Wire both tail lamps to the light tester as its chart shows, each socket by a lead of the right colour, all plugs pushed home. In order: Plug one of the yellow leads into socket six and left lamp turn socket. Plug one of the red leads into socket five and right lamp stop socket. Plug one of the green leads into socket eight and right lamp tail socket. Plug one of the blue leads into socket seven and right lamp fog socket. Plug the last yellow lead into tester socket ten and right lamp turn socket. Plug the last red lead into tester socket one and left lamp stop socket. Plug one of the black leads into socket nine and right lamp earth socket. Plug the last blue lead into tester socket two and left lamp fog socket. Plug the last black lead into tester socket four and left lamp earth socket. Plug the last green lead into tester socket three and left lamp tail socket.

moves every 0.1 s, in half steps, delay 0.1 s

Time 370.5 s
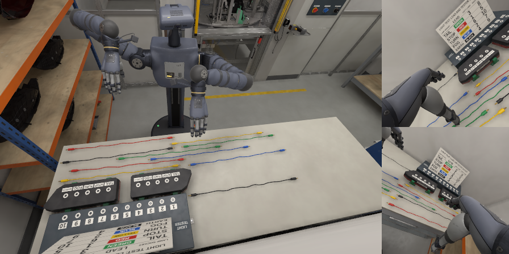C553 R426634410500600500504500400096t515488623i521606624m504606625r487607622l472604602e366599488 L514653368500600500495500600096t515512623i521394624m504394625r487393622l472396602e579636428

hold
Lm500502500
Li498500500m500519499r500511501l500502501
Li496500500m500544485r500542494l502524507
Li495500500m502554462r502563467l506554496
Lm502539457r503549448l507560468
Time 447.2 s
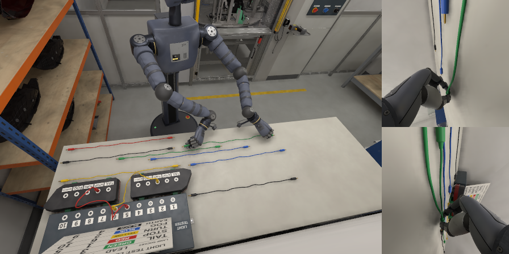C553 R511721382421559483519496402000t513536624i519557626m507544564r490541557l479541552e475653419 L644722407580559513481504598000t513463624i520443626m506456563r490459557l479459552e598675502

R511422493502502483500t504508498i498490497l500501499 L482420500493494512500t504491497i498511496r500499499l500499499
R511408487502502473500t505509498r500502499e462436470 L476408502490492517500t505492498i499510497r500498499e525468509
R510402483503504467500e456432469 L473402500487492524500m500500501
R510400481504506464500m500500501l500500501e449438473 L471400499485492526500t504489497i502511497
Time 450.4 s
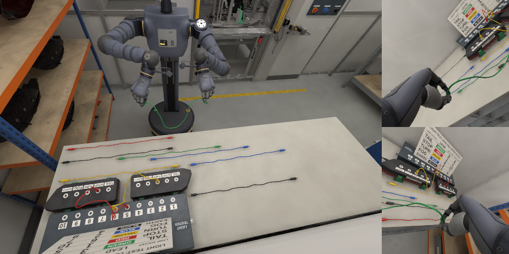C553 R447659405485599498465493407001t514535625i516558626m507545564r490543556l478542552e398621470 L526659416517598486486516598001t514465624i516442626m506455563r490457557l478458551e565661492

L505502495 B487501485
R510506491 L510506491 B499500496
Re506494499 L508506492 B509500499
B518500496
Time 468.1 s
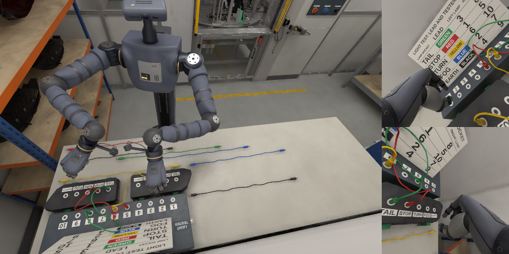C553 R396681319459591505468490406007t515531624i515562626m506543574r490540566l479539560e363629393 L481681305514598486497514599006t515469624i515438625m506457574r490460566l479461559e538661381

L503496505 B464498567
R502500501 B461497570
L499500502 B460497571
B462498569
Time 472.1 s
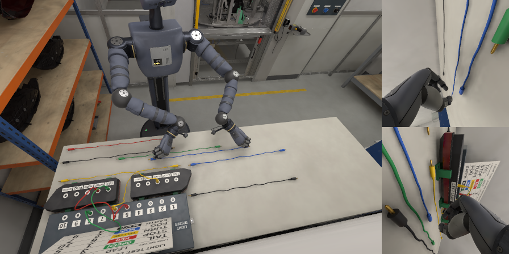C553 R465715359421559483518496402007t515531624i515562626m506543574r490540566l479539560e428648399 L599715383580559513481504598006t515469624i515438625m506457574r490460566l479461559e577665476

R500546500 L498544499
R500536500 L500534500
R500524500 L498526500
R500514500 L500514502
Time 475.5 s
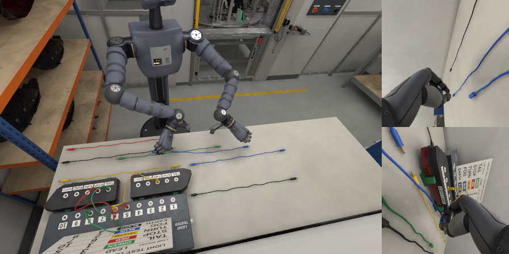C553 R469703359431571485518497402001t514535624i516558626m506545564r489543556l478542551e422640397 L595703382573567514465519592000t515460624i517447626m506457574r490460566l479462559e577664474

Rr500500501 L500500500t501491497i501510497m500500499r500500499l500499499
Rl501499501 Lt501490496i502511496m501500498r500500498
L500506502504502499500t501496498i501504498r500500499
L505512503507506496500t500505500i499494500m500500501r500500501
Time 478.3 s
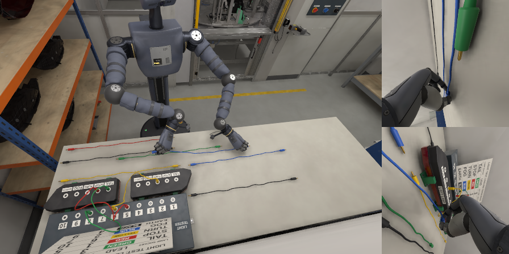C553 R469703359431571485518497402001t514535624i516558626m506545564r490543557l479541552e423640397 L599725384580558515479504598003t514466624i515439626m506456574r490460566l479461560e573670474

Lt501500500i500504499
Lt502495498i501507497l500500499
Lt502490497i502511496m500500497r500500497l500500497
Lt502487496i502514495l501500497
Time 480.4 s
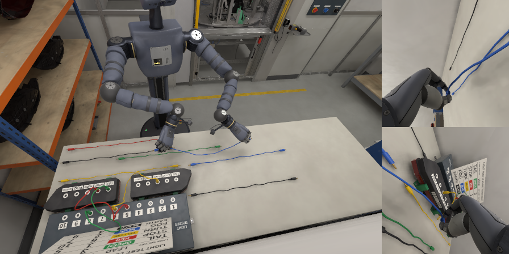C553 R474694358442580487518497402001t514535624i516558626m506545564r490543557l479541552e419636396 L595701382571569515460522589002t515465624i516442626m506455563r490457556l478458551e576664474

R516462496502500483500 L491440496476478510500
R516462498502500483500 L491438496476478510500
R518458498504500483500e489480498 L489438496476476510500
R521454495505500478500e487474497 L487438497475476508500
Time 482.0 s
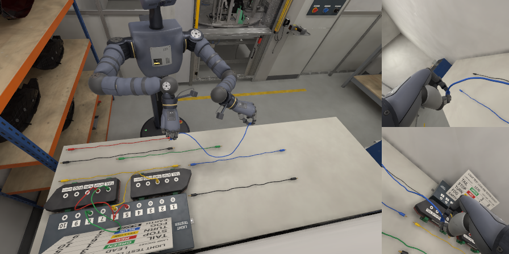C553 R493659355494600497517498401002t515535625i516558626m506545564r490543557l479541552e412624395 L584659378547588498416545530001t514464624i516441626m506456564r490457556l478458551e568654458

hold
B500500499
B502500494
B505500484
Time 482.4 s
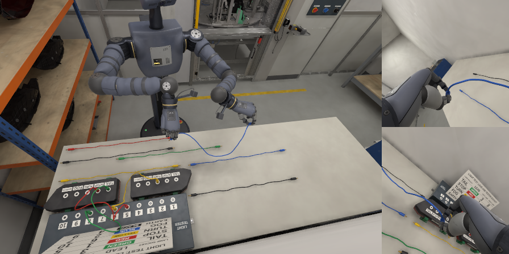C553 R492659354494600497517498401002t515535625i516558626m506545564r490543557l479541552e412624395 L584659378547588498416545530001t514464624i516442626m506456564r490457556l478458551e568654458

B509500473
R495502495 L495502495 B513500463
B516499453
B518499445
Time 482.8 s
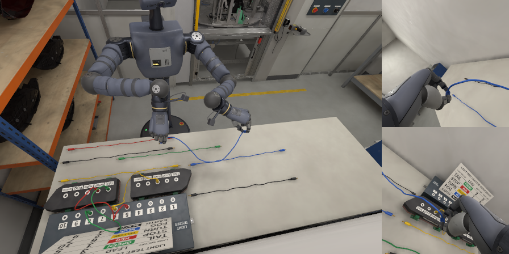C553 R479659347494600498508498400002t515535625i516558626m506545564r490543557l479541552e404624395 L573659363546588493419545537001t514464624i516442626m506456564r490457556l478458551e565654447

L498498499 B521499439
L498498499 B523499433
R498500500 B525498427
B526498424
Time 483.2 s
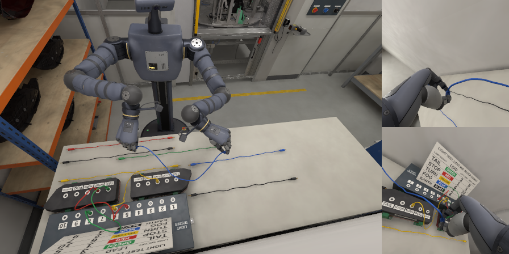C553 R449659337494600499488498401002t515535625i516558626m506545564r490543557l479541552e386624398 L543659333544588485428545553001t514464624i516442626m506456564r490457556l478458551e553654419

B526498423
B526498423
B526498423
B526498426
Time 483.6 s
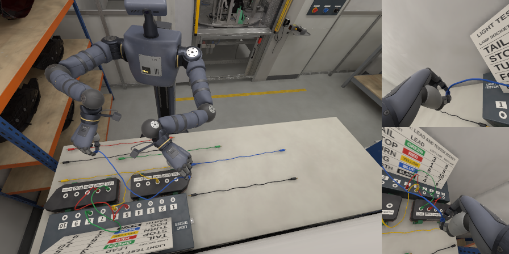C553 R409659332494600501465498406002t515535625i516558626m506545564r490543557l479541552e363624407 L500659306539588475443545568001t514464624i516442626m506456564r490457556l478458551e530654387

L499498502 B524498430
Lt502492498 B522498435
B520499442
L503498503 B517499450
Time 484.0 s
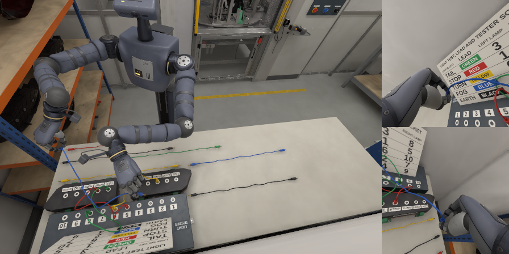C553 R374659336494600502446498416002t515535625i516558626m506545564r490543557l479541552e344624419 L458659291533588467458545579001t514465624i516442626m506456564r490457556l478458551e503654363

B514499458
R504498501 B511499467
L504498501t502491497i501509497 B508499478
R504498499 Lt502492497i501508497 B504499488
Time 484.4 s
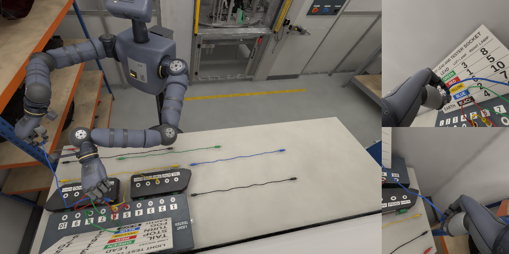C553 R356659342494600503436498423002t515535625i516558626m506545564r490543557l479541552e335624429 L433659287529588463468545583001t514464624i516442626m506456564r490457556l478458551e485654352

L506500501
hold
L504498501
R500500500
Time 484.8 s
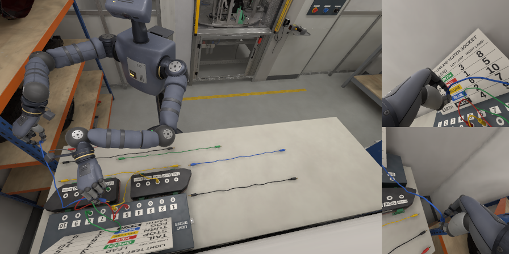C553 R354659342494600503435498424002t515535625i516558626m506545564r490543557l479541552e334624430 L432659287528588463469545584001t515465624i516442626m506456564r490457556l478458551e482654351

hold
hold
hold
hold
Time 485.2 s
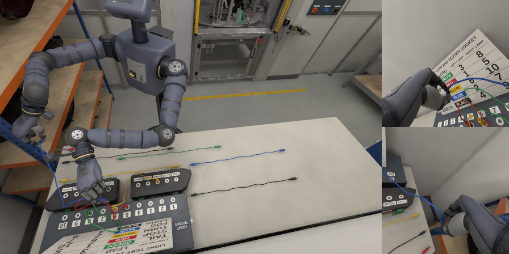C553 R354659342494600503435498424002t515535625i516558626m506545564r490543557l479541552e334624430 L431659287528588463469545584001t515465624i516442626m506456564r490457556l478458551e483654351

R501500498498500499500 L499500502499496504500
R503504493495500495500 L497504503496492509500
R506508488491500490500 L493506506493486516500
R509510484488500484500 L489508507493482522500
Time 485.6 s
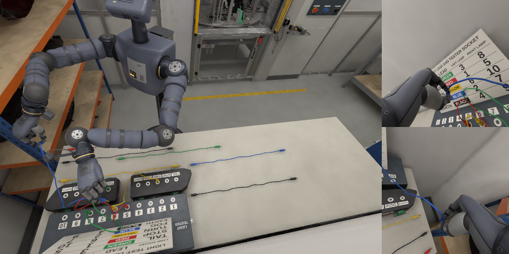C553 R355659341497600500435498424002t515535625i516558626m506545564r490543557l479541552e333625430 L431660287526589462463545581001t515465624i516442626m506456564r490457556l478458551e482655351

R510510481488500482500 L487510507491478525500
R510512481486500483500 L490510509490476527500
R510512481486500483500 L488510509490476527500e473522515
R510512481486500483500 L488510509492476527500t500492498e461538525
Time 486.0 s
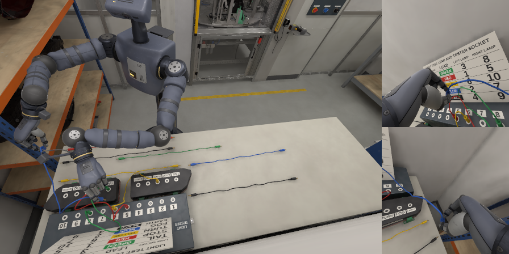C553 R358662336510599490435499424002t515535625i516558626m506545564r490543557l479541552e332629431 L428662289514590459442541570001t515465624i516442626m506456564r490457556l478458551e477658353

R510512479485500481500 L488510511492476527500e452544532
R510514479485498481500 L490512510490476527500i501509497e454540533
R512514481486498483500 L490512509490476527500i501508498e460530530
R512512481486500483500 L490512509490476527500e463522525
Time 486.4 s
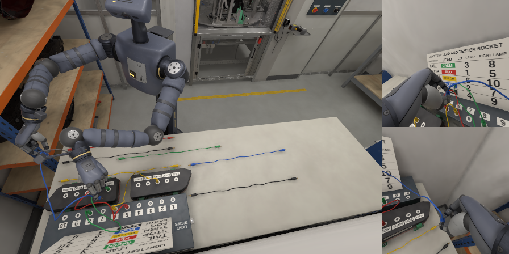C553 R360665331523595480436499423002t515535625i516558626m506545564r490543557l479541552e332635432 L425664291503589455422530555001t514465624i516442626m506456564r490457556l478458551e468666359

R512512481486500483500 L488512509490476527500e465518525
R510514479485500481500 L488510509489476525500e467514524
R510514479485500481500 L488510509489476525500e470512521
R510516479486500483500 L488512509490476527500e474512520
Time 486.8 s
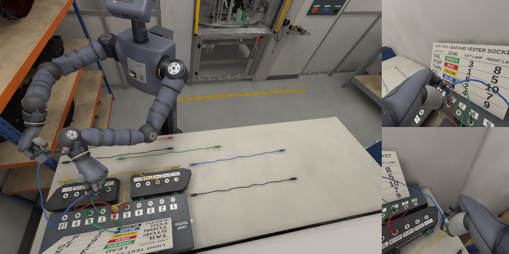C553 R363667326536588470436500423002t515535625i516558626m506545564r490543557l479541552e331641434 L422667292494585448409517538001t514465624i516441626m506456564r490457556l478458551e461671365

R512516479486500485500 L489520507491478525500
R511520477489500486500 L492528500492482520500
R510530473492500492500 L498544490495486513500
R509538469495500495500 L502560483498492509500
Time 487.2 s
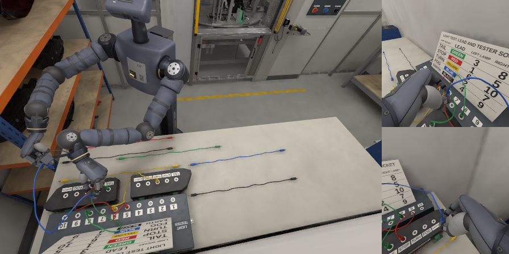C553 R366671321545581462436500423002t515535625i516558626m506545564r490543557l479541552e333647434 L420672293488580442403502523001t514465624i516441626m506456564r490457556l478458551e456673369

R507542468 L503570477
R506540472 L504570474
R505530478 L504562483
R503518487 L504546489t502491497i502510496
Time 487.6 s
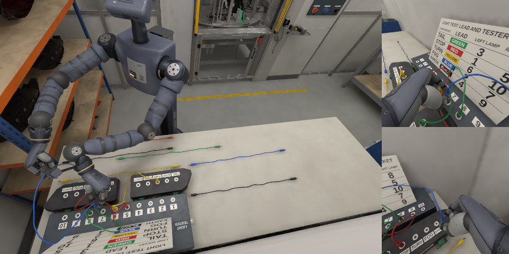C553 R367680314547580462436500423002t515535625i516558626m506545564r490543557l479541552e337651430 L420687288487580441402500520001t514464624i516441626m506456564r490457556l478458551e457677372

R501508496 L501530496t501492498i501509497m500499499
L500514500i501508497
L500504502
hold
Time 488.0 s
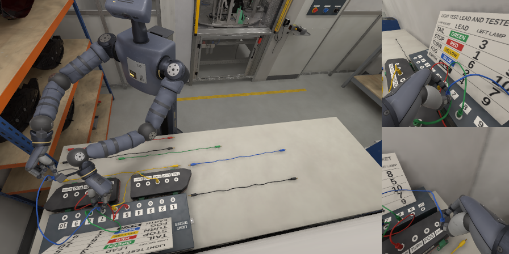C553 R367682313546580461436500423002t515535625i516558626m506545564r490543557l479541552e339652429 L421693287487580441402500521001t514465624i516442626m506455563r490457556l478458551e458679373

hold
hold
L500502500
L498506499
L498510499
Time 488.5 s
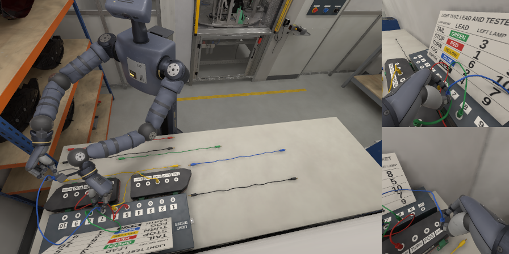C553 R368682313546580461436500423002t515535625i516558626m506545564r490543557l479541552e339652429 L421693287487580441402500521002t514465624i516442625m506455563r490457556l478458551e458679373

L500510500
L500510500
L500508500
hold
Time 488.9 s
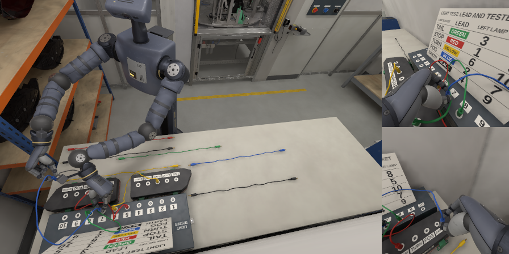C553 R367682313546580461436500423002t515535625i516558626m506545564r490543557l479541552e339652429 L420696286487580441402500521002t514465624i516442625m506455563r490457556l478458551e458679373

Rt500510497
hold
hold
L500504500t502490497i502509497m500501501
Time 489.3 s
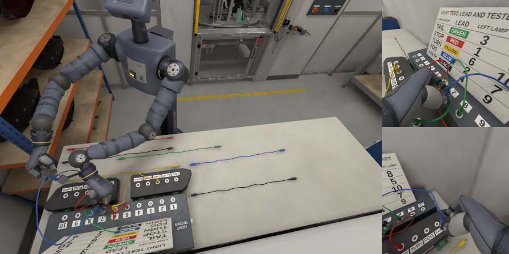C553 R367682313546580461436500423001t514535625i516558626m506545564r490543557l479541552e339652429 L420696287487580441402500521002t514465624i516442625m506455563r490457556l478458551e458680373

L500510500t502484495i502514495
L500514502t502483494i503516494
L500518502t502481493i503518493m500500499
L500522500t502478491i504521491
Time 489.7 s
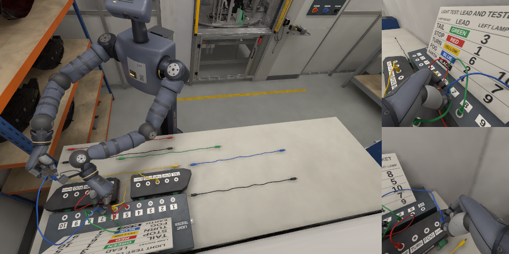C553 R368682313546580461436500423001t514535625i516558626m506545564r490543557l479541552e339652429 L420697287487579441402500521000t515464624i516442625m506456564r490457556l478458551e458680374

L501524498t503475489i504525489
L502528500t503472487i505528486r500499499
L502532500t504470485i507532483
Rt502510497 L500532498t504467483i507535481
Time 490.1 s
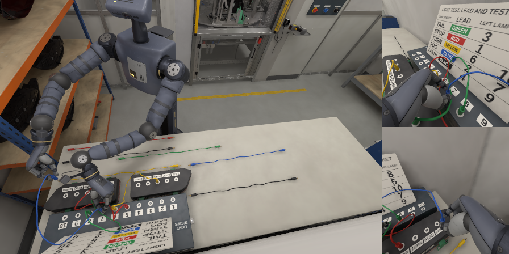C553 R368681314546580461436500423001t514535625i516558626m506545564r490543557l479541552e339652429 L421699287487579440402499521000t516463624i517442625m506455563r490457556l478458551e458681374

L499528496
hold
L501528498
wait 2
L501522498504500499500
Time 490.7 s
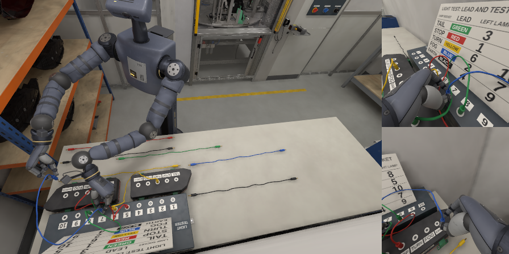C553 R368681314546580461436500423001t514535625i516558626m506545564r490543557l479541552e339652429 L420700287487578439402500521000t516463624i516442625m506455563r490457556l478458551e458681375

L502516500t503467484i507534481e508502498
L502508500502500500500t502475489i505526487m500500502r500501502l500501501
L502498501t500492497i501510496m500501507r500502505l500501502
L500496502500500500500t499504500i499497500r500504507l501502507
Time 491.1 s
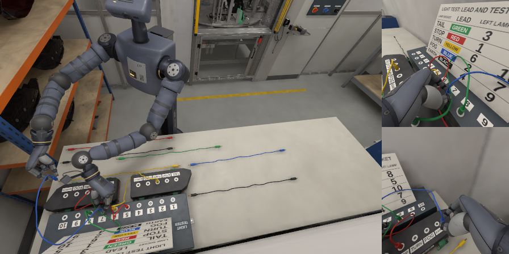C553 R367682313546580461436500423001t514535625i516558626m506545564r490543557l479541552e339652429 L421700287487578439402500521000t516463624i516442625m507456564r490457557l478459552e459681374

L500492502t499505500i499495500m500500508r500502507
L501484506t500505500
L502476510m500500503r500500502l500501502
R502500500 L504464516t500501500m500500502r500500502
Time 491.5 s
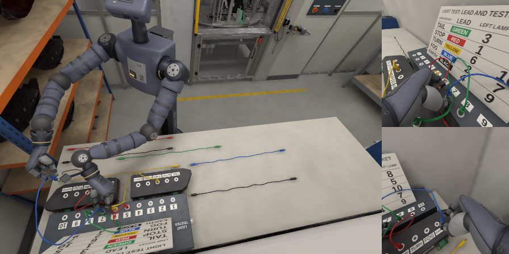C553 R368682313546580461436500423001t514535625i516558626m506545564r490543557l479541552e339652429 L421697288487579439402500521007t515469624i515438625m507456573r490460565l479460558e459681374

R505502497 L503452520503504497500t500499500l500500501
R515504494e506496492 L501442520508508490500i500501500
R523508495e508494490 L496438519510512483500
R531508491e515502486 L494434518513518478500
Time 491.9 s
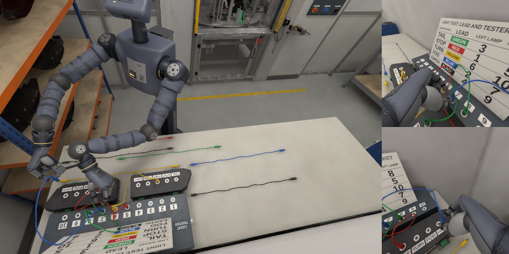C553 R370682312546580461436500423001t514535625i516558626m506545564r490543557l479541552e340652428 L421686292488581443403504525007t515469624i515438625m507456574r490460566l479461559e459681373

R536510488 L494436518517520476500
R536510488 L491436516518520473500e481468488
R534514488 L490438519518520473500e461476507
R530518487 L486446530518520473500e447488527
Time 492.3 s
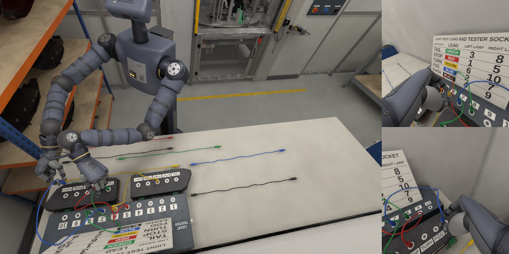C553 R377685310546580461436500423001t514535625i516558626m506545564r490543557l479541552e344653425 L420672296497589455410518541006t515469624i515438625m507456575r490460566l479461559e457674369

R523524484 L485456540516520474500e445496537
R517528484 L482466545517520476500e450498540
R513532485 L482476545515518478500e458500539
R509534488 L488484536510514483500e470500530
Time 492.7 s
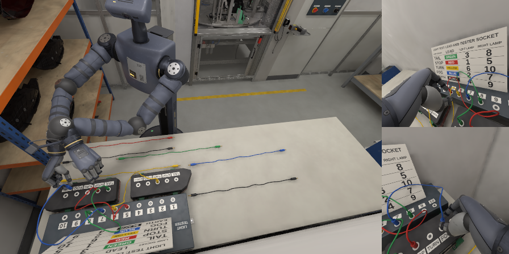C553 R382690306546580461436500423001t514535625i516558626m506545564r490543557l479541552e349655421 L417663306508594467422527557006t515469624i515438625m507456575r490460566l479461559e445672376

R504532491 L493490524507508488500e482500519
R503522495 L496496511e490500510
R502512500 L499500502501502498500
R500506500
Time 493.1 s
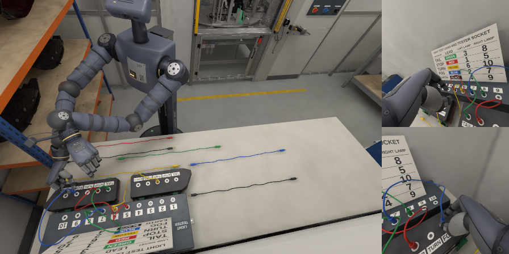C553 R383696305546580461436500423001t514535625i516558626m506545564r490543557l479541552e353657420 L416661310513595470428530562006t515469624i515438625m507456575r490460566l479461559e440672381

hold
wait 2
R498502500
R496506501
R496510499
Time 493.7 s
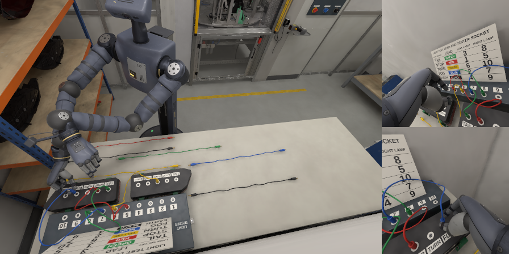C553 R383697304546580461436500423001t514535625i516558626m506545564r490543557l479541552e353658420 L416661310513595471428530563006t515469624i515438625m507456575r490460566l479461559e440672381

R498510499
R500510500
R500508502
R500504502
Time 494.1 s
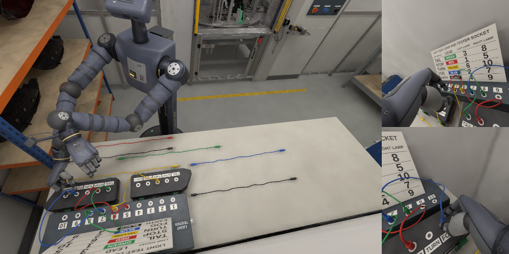C553 R382699304546580461436500423001t514535625i516558626m506545564r490543557l479541552e353659420 L416661310513595471428530563006t515469624i515438625m507456575r490460566l479461559e440672381

hold
hold
R500504500t503514495i502486495
R500508500t503518493i503482493
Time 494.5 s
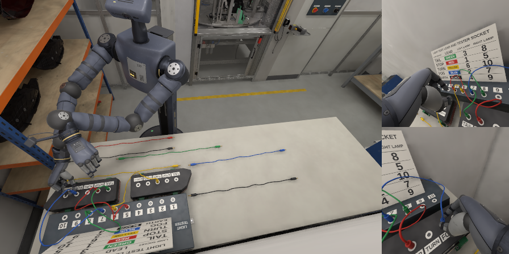C553 R382700305546580461436500423001t514535625i516558626m506545564r490543557l479541552e353659420 L416661310513595471428530563006t515469624i515438625m507456575r490460566l479461559e440672381

R500510500r500500499
R500510500t502521492i503478491m500500499l500501499
Rt503524490i503474488 L500500500
Rt503527488i503471485
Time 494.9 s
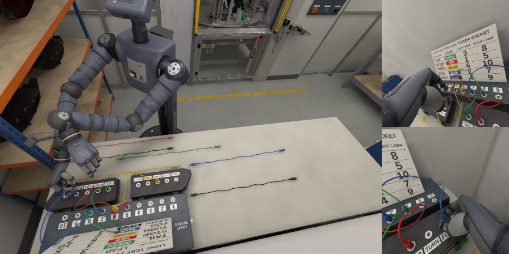C553 R382701305546579461436500423000t515536624i518558626m506545563r490543557l478541551e354659420 L416661310513595470428530563006t515469624i515438625m507456575r490460566l479461559e440672381

Rt504531486i504468483
Rt505534484i506465481
R500508500t505535482i506464480
R500512500
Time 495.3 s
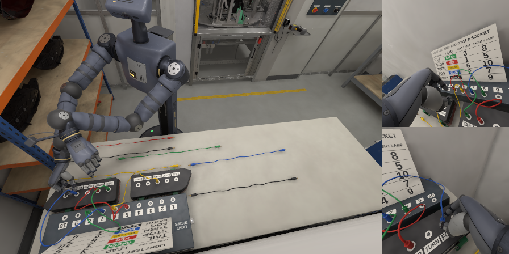C553 R382701304546579461436500423000t515536624i516557626m506545563r490543556l478542551e354660420 L416661310513595470428530563006t515469624i515438625m507456575r490460566l479461559e440672381

R502516500
R502520500
R500522500
R500528500
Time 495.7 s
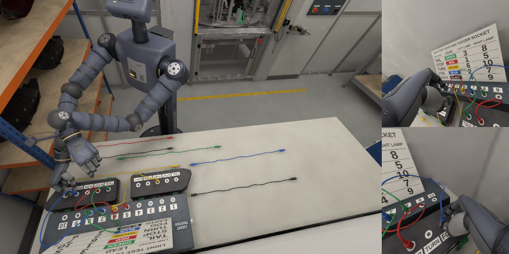C553 R382702304547579461436499423000t515537624i517557626m506545563r490543556l478542551e354660420 L416661310513595470428530563006t515469624i515438625m507456575r490460566l479461559e440672381

R500534500
R500536500
R498536500
R498530500
